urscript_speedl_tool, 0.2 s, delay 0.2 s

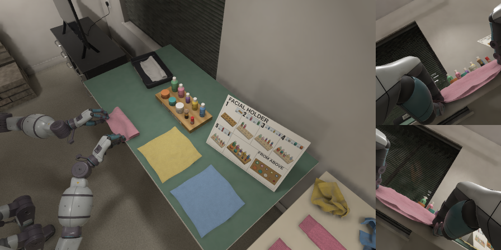R -384 1043 694, 58 52 63, 35 -85 39, 0, tips 20 49 154, 28 66 155, 4 66 156. L -499 1041 847, 75 53 40, -47 85 -24, 0, tips 20 -42 152, 26 -61 154, 6 -63 154. Base. Camera 1054, -1 80 60, 100 1 0

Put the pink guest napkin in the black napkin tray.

speedl(in_tool([0.002, 0.038, -0.019, 0.04, -0.01, -0.02]), a=5) # right
rq_move(255) # right
set_thumb([0.000, 0.000, 0.000]) # right
set_index([0.000, 0.000, 0.000]) # right
set_middle([0.000, 0.000, 0.000]) # right
speedl(in_tool([0.002, -0.041, -0.022, -0.03, 0.00, 0.01]), a=5) # left
rq_move(255) # left
set_thumb([0.001, -0.005, -0.002]) # left
set_index([0.000, 0.000, 0.000]) # left
set_middle([0.000, 0.000, 0.000]) # left
set_base([0.000, 0.000, 0.00])
